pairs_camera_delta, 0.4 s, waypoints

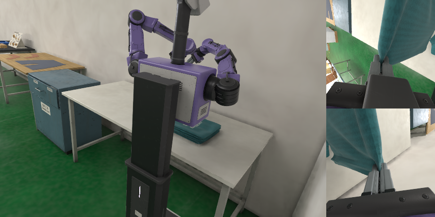R 182 -331 1544, -58 43 69, -46 -87 15, 7. L 30 -279 1383, -58 43 69, 46 87 -15, 8. Base. Camera 696, 9 -92 -38

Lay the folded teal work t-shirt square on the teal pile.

R: position x=-37 y=+77 z=+34 rotation rx=+0.3 ry=-1.4 rz=-0.8 grip=-1 | L: position x=-32 y=+79 z=+30 rotation rx=+0.0 ry=-1.6 rz=-0.5 grip=-1 | base forward=+0 left=+0 turn_left=+0.0
